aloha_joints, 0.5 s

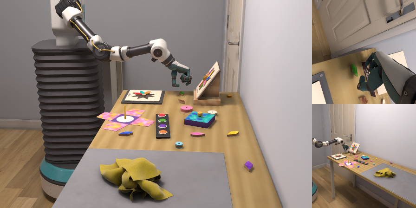R joints 42 28 63 33 -63 -48, 630 -484 38, 16 -32 -93, 90 44 0, 22, tips 17 21 106, 17 73 108, 7 43 74, -10 41 66, -22 39 59. Torso joints 319. Base. Camera 453 -2221 568, 2 94 -33, 100 -3 -1
[0.726, 0.496, 1.094, 0.575, -1.096, -0.834, 0.23, 0.017, 0.021, 0.106, 0.017, 0.073, 0.108, 0.007, 0.043, 0.074, -0.010, 0.041, 0.066, -0.022, 0.039, 0.059, 0.319, 0.000, 0.000, 0.000]

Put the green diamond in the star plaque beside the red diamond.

[0.724, 0.489, 1.068, 0.576, -1.070, -0.848, 0.23, 0.016, 0.021, 0.106, 0.016, 0.073, 0.107, 0.007, 0.044, 0.074, -0.010, 0.041, 0.066, -0.021, 0.039, 0.059, 0.319, 0.000, 0.000, 0.000]
